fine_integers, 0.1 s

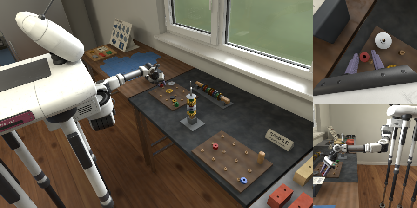R 787 475 36, 45 25 -86, 72 -66 19, 38. Base. Camera 167 -838 902, 31 75 -58, 88 -47 -13
78671,47524,3622,-27130,-12755,-8299,3775,0,0,0

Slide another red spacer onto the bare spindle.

78622,47520,3265,-27118,-12758,-8311,3775,-1,-22,0
